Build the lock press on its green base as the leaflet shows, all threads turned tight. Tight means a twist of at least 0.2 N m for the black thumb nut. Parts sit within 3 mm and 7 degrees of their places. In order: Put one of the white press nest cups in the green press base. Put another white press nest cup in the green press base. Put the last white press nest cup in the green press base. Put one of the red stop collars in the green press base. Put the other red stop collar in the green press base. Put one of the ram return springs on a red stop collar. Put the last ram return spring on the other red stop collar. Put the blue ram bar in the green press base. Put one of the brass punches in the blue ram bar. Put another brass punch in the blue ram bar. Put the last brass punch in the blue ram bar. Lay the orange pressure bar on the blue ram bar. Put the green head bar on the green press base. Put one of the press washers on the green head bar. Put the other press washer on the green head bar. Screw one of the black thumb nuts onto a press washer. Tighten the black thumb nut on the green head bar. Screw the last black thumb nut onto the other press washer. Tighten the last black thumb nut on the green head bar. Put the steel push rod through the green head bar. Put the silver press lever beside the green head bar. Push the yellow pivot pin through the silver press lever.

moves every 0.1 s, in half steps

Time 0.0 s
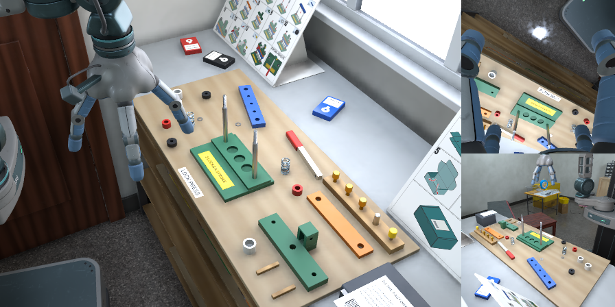C541 R453630409500600500477500597160t500407658i593500658m500593658r407500658e382576415

hold
B500500498
B500500491
B500500481
B500500471
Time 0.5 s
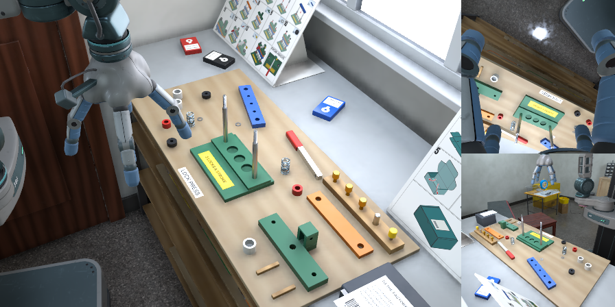C541 R452630405500600500481500598160t500407658i593500658m500593658r407500658e382576414

R500500497 B500500462
B500500454
B500500447
R499500499 B500500441
B500500435
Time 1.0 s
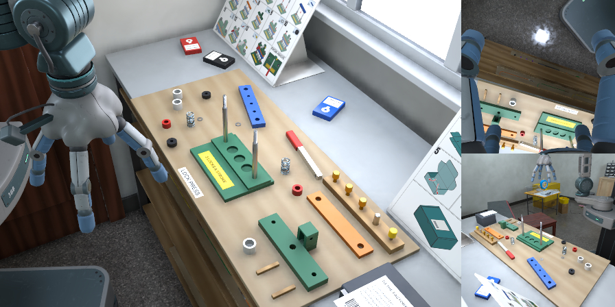C541 R443630382500600500500500600160t500407658i593500658m500593658r407500658e376576405

B500500430
B500500425
B500500421
B500500419
R499500499 B500500418
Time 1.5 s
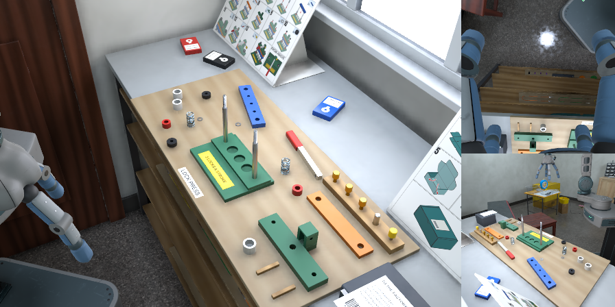C541 R421630352500600500529500596160t500407658i593500658m500593658r407500658e364576394

B500500418
B500500419
B500500421
B500500424
B500500428
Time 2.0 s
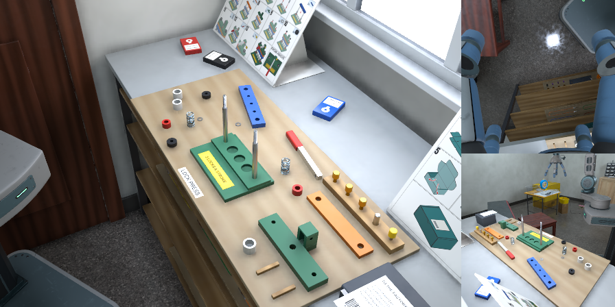C541 R391630329500600500556500583160t500407658i593500658m500593658r407500658e349576386

B500500434
R501500501 B500500440
B500500447
B500500454
B500500462
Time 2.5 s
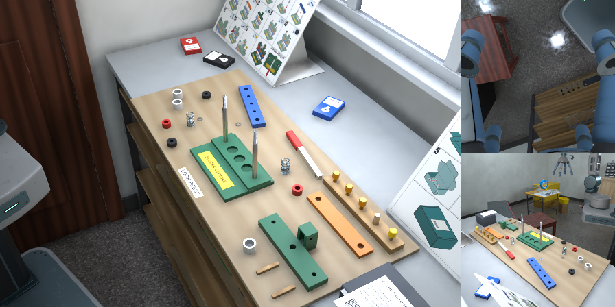C541 R367630319500600500571500570160t500407658i593500658m500593658r407500658e336576383

R503498500 B500500470
B500500480
B500500489
R501500501 B501500498
B503500507
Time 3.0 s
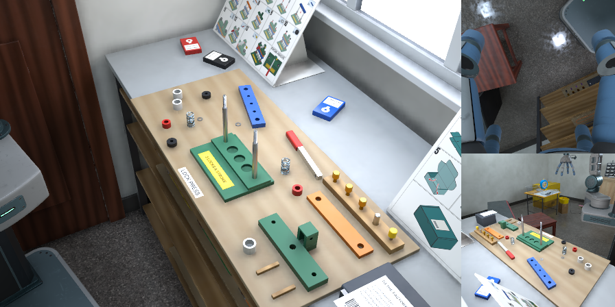C541 R361630317500600500575500566160t500407658i593500658m500593658r407500658e333576383

B506500517
B509500527
R503500500 B512500535
B515501542
B519501549
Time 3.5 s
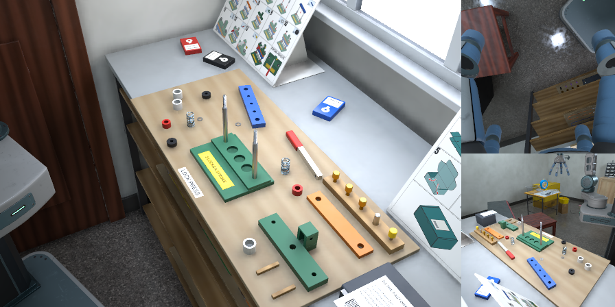C541 R381630317500600500566500575160t500407658i593500658m500593658r407500658e343576379

B521501556
B523501561
R501500501 B525502568
B528502572
B529502575
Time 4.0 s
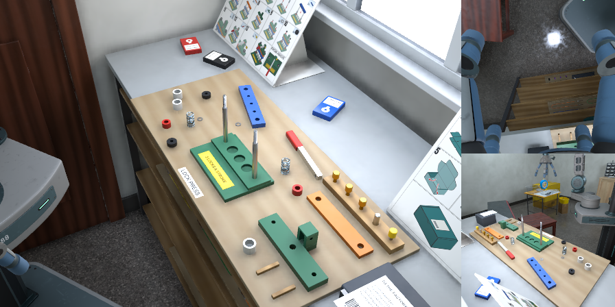C541 R420630325500600500546500589160t500407658i593500658m500593658r407500658e367576375

B530502577
B530502581
B531503582
B531503582
B530503579
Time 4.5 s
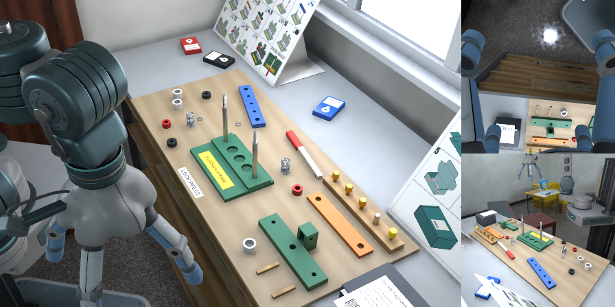C541 R464630347500600500516500599160t500407658i593500658m500593658r407500658e398576379

B529502576
B529502574
B528502572
B526502568
B523502561
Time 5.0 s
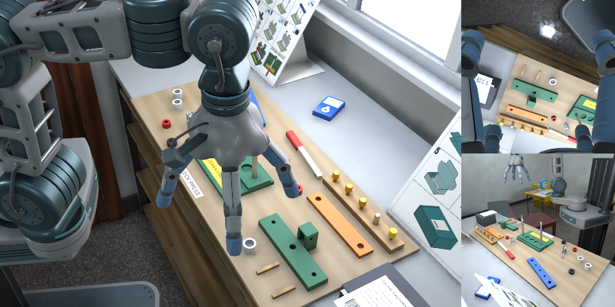C541 R496630377500600500489500599160t500407658i593500658m500593658r407500658e424576390

B521502555
B518502548
B516501541
B513501533
R499500499 B509501525
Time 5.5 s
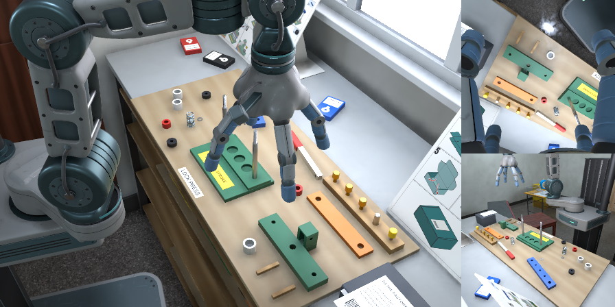C541 R510630399500600500473500596160t500407658i593500658m500593658r407500658e438576401

R499500499 B506501517
R497498494 B503501509
R500500497
hold
hold
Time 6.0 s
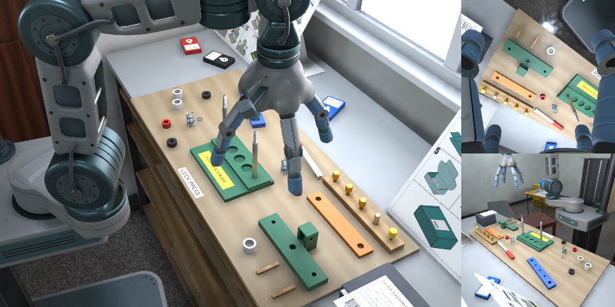C541 R512630401500600500471500596160t500407658i593500658m500593658r407500658e440576403

hold
hold
hold
R500488500t500508500i492500500m500492500r508500500 B500500500
R499480501t500512500i488500500m500488500r512500500
R497490503500502500500t500511500i489500500m500489500r511500500
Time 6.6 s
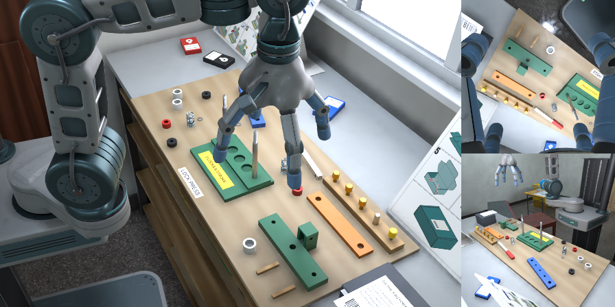C541 R511628401500600500471500596153t500414658i586500658m500586658r414500658e440576403

R497508503500504500500t500511499i490500499m500490499r510500499
R494522503500506500500t500511500i489500500m500489500r511500500
R494528503500506500500t500511500i489500500m500489500r511500500
R494530503500506500500t500512500i489500500m500489500r511500500
R497532503t500511500i489500500m500489500r511500500
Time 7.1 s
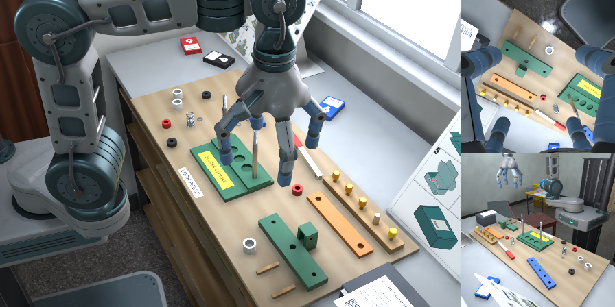C541 R510633402500600500475500597119t500432658i570500658m500570658r430500658e439576403

R496532504500504500500t500511500i489500500m500489500r511500500
R494530503500506500500t500512500i489500500m500489500r511500500
R494530503500506500500t500512500i489500500m500489500r511500500
R496530504500504500500t500512500i488500500m500488500r512500500
R496530504500504500500t500512500i488500500m500488500r512500500
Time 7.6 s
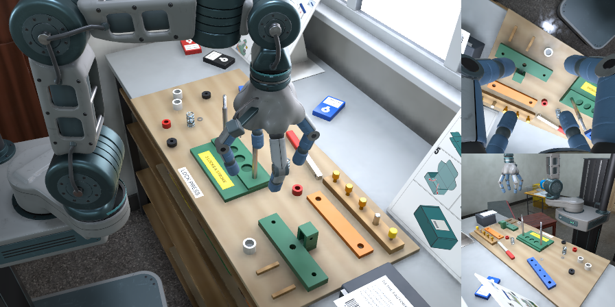C541 R509641403500600500480500598084t500451658i554500658m500554658r446500658e437576403

R496530504500504500500t500512500i488500500m500488500r512500500
R494530503500506500500t500513500i487500500m500487500r513500500
R494530503t500513500i487500500m500487500r513500500
R494530503500504500500t500506500i487500500m500487500r513500500
R496530504500506500500t500503499i495500499m500495499r505500499
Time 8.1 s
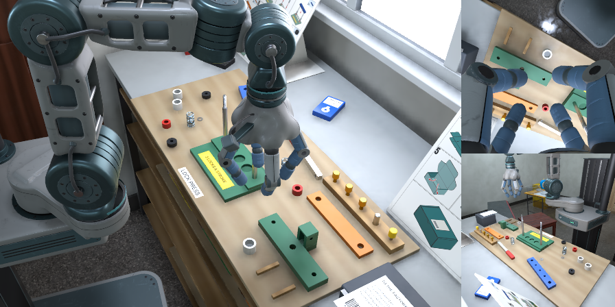C541 R508650404500600500484500599046t500469658i535500658m500535658r465500658e437576403

R496530504t500507498i490500497m500490497r510500497
R496530504500504500500t500503500i495500500m500495500r505500500
R494530503500504500500t500504498i491500497m500491497r509500497
R494530503500506500500t500498501i500500501m500500501r500500501
R494530503500506500500i501500501m500501501r499500501
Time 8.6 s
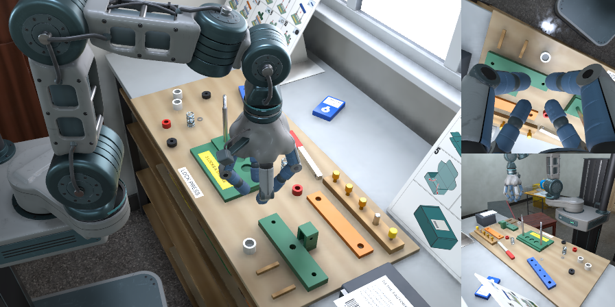C541 R507658405500600500488500599032t500474656i526500656m500526656r474500656e437576403

R496530504500506500500
R496530504
R494530503501504499500
R494530503501506499500
R494530503500506500500
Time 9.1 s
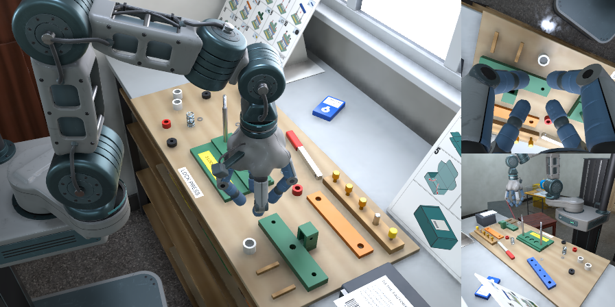C541 R506666406500600500493500600037t500472658i528500657m500528657r472500657e438576403

R496530504500504500500
R496530504499504499500
R494530503500506500500
R494530503
R496530504500504500500
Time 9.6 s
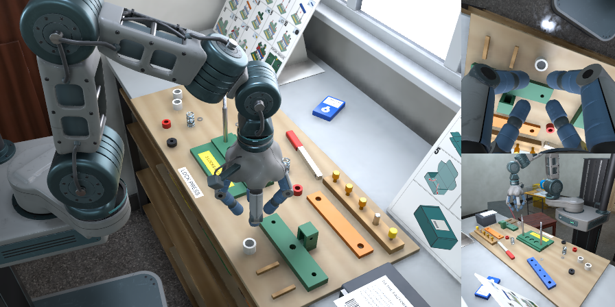C541 R504674407500600500497500600037t500472658i528500657m500528657r472500657e440576403

R496530504499506499500
R496530504
R494532503500504500500
R496532502500504500500
R496534502500504500500
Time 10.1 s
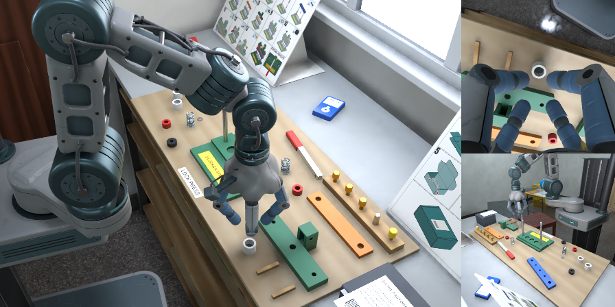C541 R503682408500600500501500600037t500472658i528500657m500528657r472500657e444576404

R497542503
R499550501
R500544500
R500530500
R497514500
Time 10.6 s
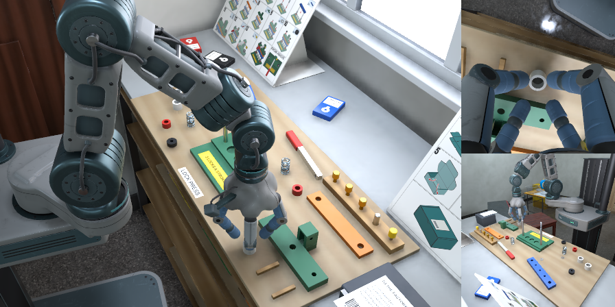C541 R503692408500600500502500600037t500472658i528500657m500528657r472500657e451578405

hold
R500500500
hold
hold
R501514499500502500500
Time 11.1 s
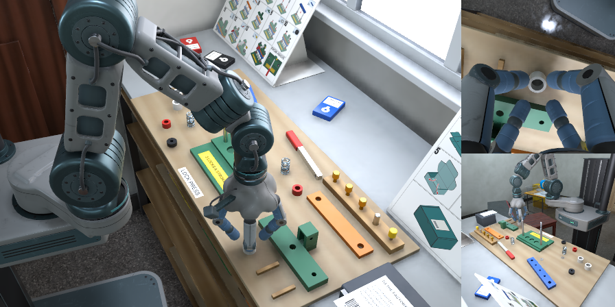C541 R503693408500600500502500600037t500472658i528500657m500528657r472500657e451578405

R501530499
R501536499
R500530500
R499516501
R499506501
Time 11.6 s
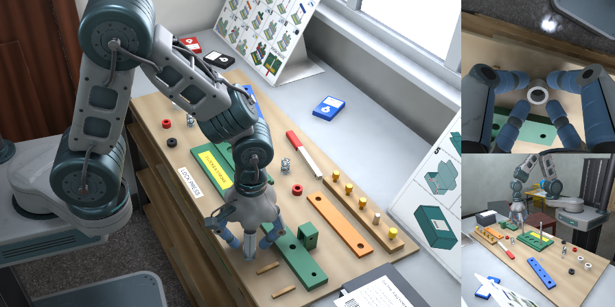C541 R503700408500600500503500600037t500472658i528500657m500528657r472500657e457580405

hold
hold
Rt500505500i495500500m500495500r505500500
hold
Rt500505500i495500500m500495500r505500500
Rt500505500i495500500m500495500r505500500
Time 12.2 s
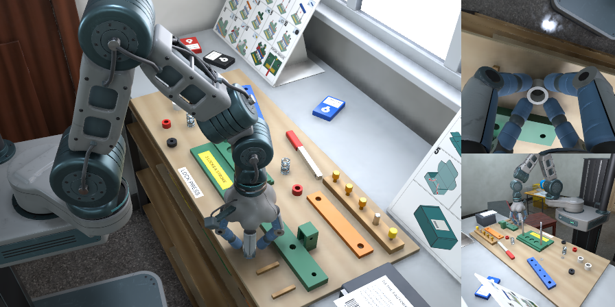C541 R503700408500600500503500600027t500477658i523500657m500523657r477500658e457580405

Rt500505500i495500500m500495500r505500500
Rt500501500i495500500m500498500r502500500
Rt500504498i495500497m500494497r505500497
Rt500507496i489500494m500489494r511500494
Rt500511495i485500492m500484492r516500492
Rt500510495
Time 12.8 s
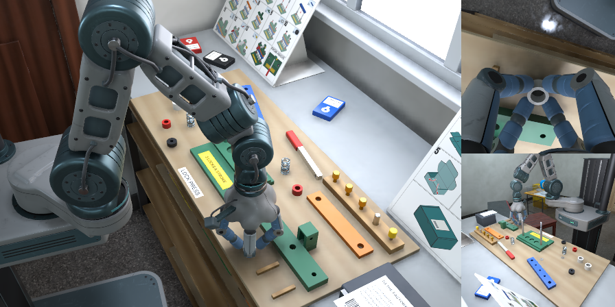C541 R503700408500600500503500600022t500480657i520500657m500521657r479500657e457580405

R500492500
R500476500
R500452506500502500500t500509496
R499428516499502499500
R500414533497504497500
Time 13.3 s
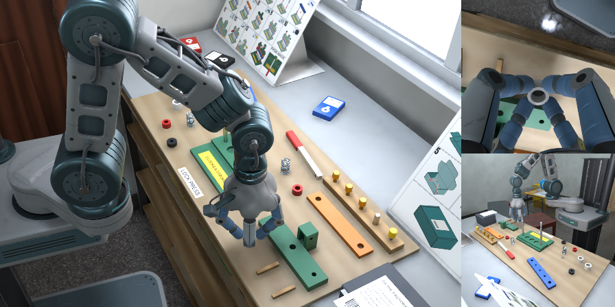C541 R503691409501600499504501600021t500480657i520500657m500521657r479500657e449577406

R500408554497508497500
R500410571497510497500
R499414581494510497500e464498513
R500422586493512496500
R500428592493512496500
